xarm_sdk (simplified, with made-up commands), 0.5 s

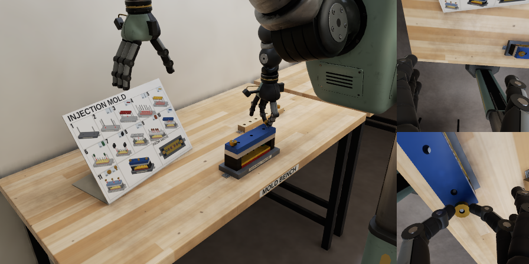R 409 -131 135, 1 -2 -100, 92 -40 1, 19, tips 0 -21 144, 23 78 145, 0 16 147, -23 81 144. L 439 350 413, 0 0 -100, 0 -100 0, 126, tips 0 76 145, 23 -74 147, 0 -74 147, -23 -74 147. Base. Camera -247 810 655, 66 -60 -45, -69 -73 -4
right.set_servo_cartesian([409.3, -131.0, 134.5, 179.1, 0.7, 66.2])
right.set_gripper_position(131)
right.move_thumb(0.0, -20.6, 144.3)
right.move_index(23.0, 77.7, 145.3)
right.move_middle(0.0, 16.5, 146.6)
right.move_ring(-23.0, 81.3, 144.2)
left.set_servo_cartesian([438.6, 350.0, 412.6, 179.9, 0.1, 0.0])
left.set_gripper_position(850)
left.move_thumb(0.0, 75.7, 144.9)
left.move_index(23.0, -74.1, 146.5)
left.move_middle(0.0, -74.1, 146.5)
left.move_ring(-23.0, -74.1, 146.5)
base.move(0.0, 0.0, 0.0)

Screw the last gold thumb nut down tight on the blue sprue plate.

right.set_servo_cartesian([408.6, -131.3, 131.1, 179.6, 0.1, 66.3])
right.set_gripper_position(31)
right.move_thumb(0.0, -13.6, 141.9)
right.move_index(23.0, 77.6, 145.4)
right.move_middle(0.0, 5.3, 142.8)
right.move_ring(-23.0, 81.2, 144.3)
left.set_servo_cartesian([438.5, 349.7, 412.7, 180.0, 0.1, 0.0])
base.move(-0.1, 0.1, 0.0)
